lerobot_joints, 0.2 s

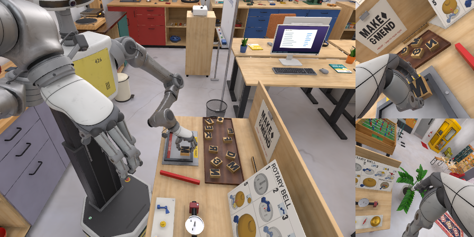R joints 80 75 -32 94 -100 99 -146, 597 -315 1483, 0 0 -100, 100 0 0, 104, tips 9 -10 133, 25 112 135, 7 113 135, -11 113 131. L joints 19 46 -68 125 -2 -96 105, 459 220 923, 0 0 -100, -87 -49 0, 46, tips 13 -18 134, 26 -80 136, 7 -80 135, -11 -46 60. Torso joints 913. Base. Camera 852 -476 1776, -42 66 -62, 84 54 0
{"right_j1.pos": 79.7, "right_j2.pos": 75.2, "right_j3.pos": -32.2, "right_j4.pos": 93.8, "right_j5.pos": -100.2, "right_j6.pos": 99.2, "right_j7.pos": -146.4, "right_grip.pos": 100, "right_thumb_x.pos": 8.8, "right_thumb_y.pos": -10.0, "right_thumb_z.pos": 133.1, "right_index_x.pos": 24.9, "right_index_y.pos": 112.2, "right_index_z.pos": 134.9, "right_middle_x.pos": 6.5, "right_middle_y.pos": 112.7, "right_middle_z.pos": 135.3, "right_ring_x.pos": -11.4, "right_ring_y.pos": 113.1, "right_ring_z.pos": 131.4, "left_j1.pos": 19.4, "left_j2.pos": 45.7, "left_j3.pos": -68.3, "left_j4.pos": 124.7, "left_j5.pos": -2.5, "left_j6.pos": -96.2, "left_j7.pos": 104.7, "left_grip.pos": 44, "left_thumb_x.pos": 13.2, "left_thumb_y.pos": -17.7, "left_thumb_z.pos": 134.1, "left_index_x.pos": 25.7, "left_index_y.pos": -79.7, "left_index_z.pos": 135.5, "left_middle_x.pos": 6.6, "left_middle_y.pos": -79.8, "left_middle_z.pos": 135.2, "left_ring_x.pos": -11.2, "left_ring_y.pos": -46.3, "left_ring_z.pos": 60.2, "t1.pos": 912.9, "forward.pos": 0.0, "left.pos": 0.0, "turn_left.pos": 0.0}

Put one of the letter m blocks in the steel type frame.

{"right_j1.pos": 79.7, "right_j2.pos": 75.3, "right_j3.pos": -32.2, "right_j4.pos": 93.8, "right_j5.pos": -100.2, "right_j6.pos": 99.1, "right_j7.pos": -146.4, "right_grip.pos": 100, "right_thumb_x.pos": 8.8, "right_thumb_y.pos": -9.9, "right_thumb_z.pos": 133.1, "right_index_x.pos": 24.9, "right_index_y.pos": 112.2, "right_index_z.pos": 134.9, "right_middle_x.pos": 6.5, "right_middle_y.pos": 112.7, "right_middle_z.pos": 135.4, "right_ring_x.pos": -11.4, "right_ring_y.pos": 113.0, "right_ring_z.pos": 131.4, "left_j1.pos": 19.4, "left_j2.pos": 45.9, "left_j3.pos": -68.2, "left_j4.pos": 124.7, "left_j5.pos": -2.3, "left_j6.pos": -96.1, "left_j7.pos": 104.6, "left_grip.pos": 30, "left_thumb_x.pos": 12.2, "left_thumb_y.pos": -32.8, "left_thumb_z.pos": 132.0, "left_index_x.pos": 24.6, "left_index_y.pos": -72.9, "left_index_z.pos": 134.4, "left_middle_x.pos": 6.6, "left_middle_y.pos": -73.0, "left_middle_z.pos": 133.3, "left_ring_x.pos": -11.1, "left_ring_y.pos": -45.4, "left_ring_z.pos": 60.8, "t1.pos": 912.9, "forward.pos": 0.1, "left.pos": 0.0, "turn_left.pos": 0.0}
